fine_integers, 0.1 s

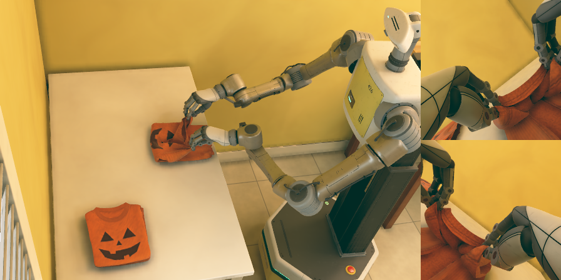R 696 -234 872, 56 20 -80, 76 27 59, 0, tips 19 50 132, 25 61 136, 5 56 135, -11 52 132. L 692 -78 872, 59 -11 -80, -79 14 -60, 0, tips 18 -49 132, 29 -60 135, 6 -59 135, -11 -54 131. Base. Camera 1003 1271 2365, -18 -66 -72, -98 14 12
69617,-23432,87178,15451,21967,7236,0,1863,4993,13201,2547,6099,13642,506,5631,13504,-1109,5171,13156,69161,-7752,87158,-16981,20368,-6779,0,1849,-4909,13202,2878,-6015,13488,629,-5905,13499,-1101,-5418,13133,0,0,0

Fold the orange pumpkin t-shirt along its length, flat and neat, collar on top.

69224,-23465,86827,15379,21893,7297,0,2162,7872,11570,2063,3674,12456,540,4617,12978,-1110,5166,13157,68776,-7801,86876,-17020,20312,-6888,0,2131,-7798,11595,2137,-4169,12643,576,-4836,12979,-1102,-5413,13134,15,2,0
